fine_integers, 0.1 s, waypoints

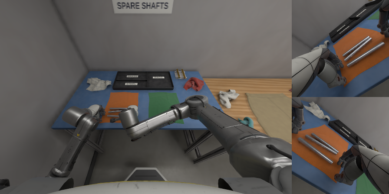R 473 94 38, 3 -1 -100, 100 -1 3, 30, tips 15 28 134, 25 73 135, 7 74 135, -11 74 132. L 478 306 38, 3 0 -100, -100 1 -3, 30, tips 15 -28 134, 25 -74 135, 6 -73 136, -11 -74 131. Base. Head 0 48. Camera 133 2 630, 67 0 -75, 0 -100 0
47333,9444,3764,22116,21984,241,2971,1477,2761,13430,2470,7342,13526,670,7362,13522,-1103,7424,13166,47782,30580,3772,-21983,22153,-319,2976,1475,-2755,13442,2500,-7370,13533,632,-7332,13581,-1118,-7440,13131,0,0,0,7,8382

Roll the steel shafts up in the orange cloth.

47329,9441,2679,22168,22026,176,2972,1443,2763,13424,2468,7349,13524,667,7369,13518,-1100,7430,13163,47777,30574,2667,-22210,22229,8,2958,1441,-2744,13435,2471,-7363,13557,632,-7349,13534,-1121,-7381,13133,-54,42,7,-25,8374
